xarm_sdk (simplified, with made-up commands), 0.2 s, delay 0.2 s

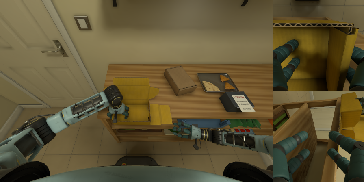R 318 -240 829, 29 91 -29, 15 25 96, 34, tips 18 -26 131, 19 25 131, -19 25 131, -19 -25 131. L 390 107 878, 0 2 -100, 0 100 2, 69, tips 18 43 131, 19 -42 132, -19 -43 131, -19 43 131. Base. Head 0 54. Camera 123 -1 1501, 58 0 -81, 0 -100 0
right.set_servo_cartesian([318.3, -239.8, 828.9, 106.7, -3.6, 161.1])
right.set_gripper_position(262)
right.move_thumb(18.5, -25.6, 131.3)
right.move_index(18.6, 25.1, 130.9)
right.move_middle(-18.6, 25.2, 131.2)
right.move_ring(-18.6, -25.3, 131.1)
left.set_servo_cartesian([389.7, 107.3, 878.3, 178.6, 0.1, 179.7])
left.set_gripper_position(523)
left.move_thumb(18.4, 42.9, 130.8)
left.move_index(18.6, -42.0, 131.6)
left.move_middle(-18.6, -43.3, 130.7)
left.move_ring(-18.6, 42.8, 130.9)
base.move(0.0, 0.0, 0.0)
head.move(0.1, 54.4)

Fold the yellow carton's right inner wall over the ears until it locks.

right.set_servo_cartesian([328.6, -211.0, 827.1, 106.7, -0.1, 163.6])
right.set_gripper_position(264)
right.move_thumb(18.5, -24.9, 130.7)
right.move_index(18.6, 25.8, 131.4)
right.move_middle(-18.6, 25.8, 131.7)
right.move_ring(-18.6, -25.9, 131.6)
left.set_servo_cartesian([389.4, 108.8, 870.6, 177.0, 0.3, 179.8])
left.set_gripper_position(546)
left.move_thumb(18.4, 43.1, 130.8)
left.move_index(18.6, -45.1, 131.6)
left.move_middle(-18.6, -43.4, 130.6)
left.move_ring(-18.6, 42.8, 130.5)
base.move(0.0, 0.1, 0.0)
